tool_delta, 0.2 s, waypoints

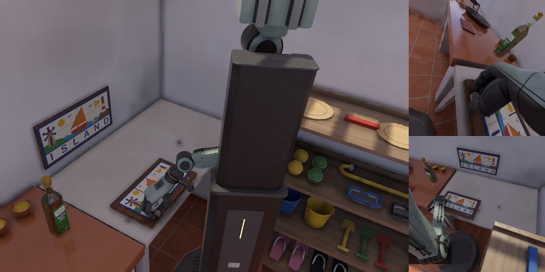R -112 1103 942, 0 100 0, -91 0 -42, 28, tips 19 32 149, 31 79 149, 8 79 150, -14 48 80. Base. Camera 1145, 5 59 81, 100 -8 0

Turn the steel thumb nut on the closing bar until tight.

R499500500500500479501t500500500i500501500m500500500r500500500 B500500500
